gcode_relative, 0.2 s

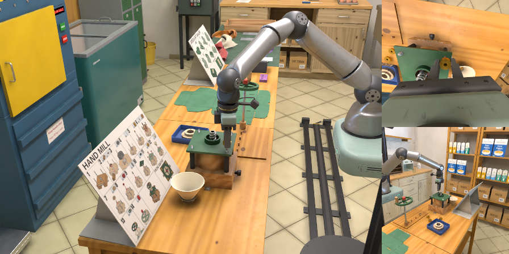R 533 300 184, 0 0 -100, -21 98 0, 27. Base. Camera 382 1473 851, 20 -87 -46, -98 -22 -2

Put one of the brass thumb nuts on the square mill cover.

G91 G1 X-0.1 Y0.7 Z-6.8 A0.0 B0.0 C0.0 S0.0
